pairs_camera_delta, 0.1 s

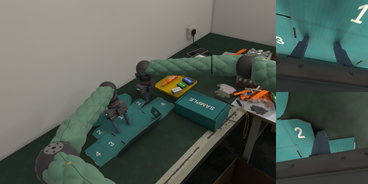R 50 46 1275, 8 82 57, 72 -45 54, 0. L -77 175 1118, 34 88 34, 71 -47 52, 61. Base. Camera 1557, -10 -80 -59

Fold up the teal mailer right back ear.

R: position x=-7 y=-8 z=-13 rotation rx=-3.1 ry=-1.8 rz=+2.9 | L: position x=+1 y=+7 z=+4 rotation rx=+0.0 ry=+0.0 rz=+0.1 grip=+1 | base forward=+0 left=+0 turn_left=+0.0
